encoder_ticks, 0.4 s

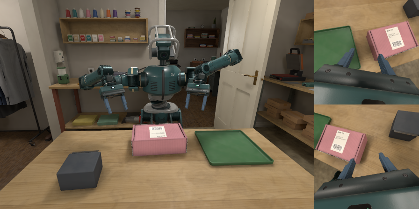R joints 91 65 -71 109 -89 74 13, 511 -246 1021, 48 33 -81, 54 -84 -1, 70. L joints 137 44 -125 116 -85 49 43, 496 132 1022, 53 -26 -81, -45 -89 0, 70. Torso joints 304. Base. Camera 1244 -84 1303, -94 4 -33, 4 100 0
3087,2788,1243,3291,1030,2890,2193,70,3606,2544,627,3368,1084,2604,2543,70,304,0,0,2048

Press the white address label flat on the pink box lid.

done
